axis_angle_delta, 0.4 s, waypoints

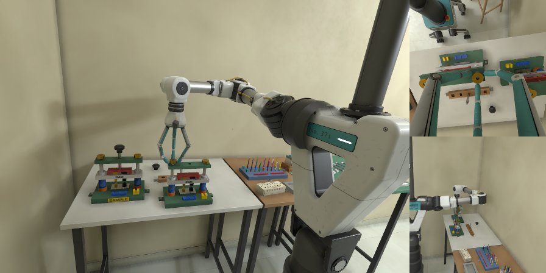R 329 -438 183, 0 0 -100, 79 -61 0, 35, tips 0 -24 199, 20 12 199, -21 12 199. Base. Camera 445 305 515, -30 -91 -28, -96 28 10

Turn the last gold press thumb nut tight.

position: 0.1 0.0 -0.1; rotation: 0.00 0.00 1.00 36.5; gripper: 2.7; thumb: 0.0 0.4 0.0; index: -0.3 -0.2 0.0; middle: 0.4 -0.2 0.0
base: 0.0 0.0 0.0
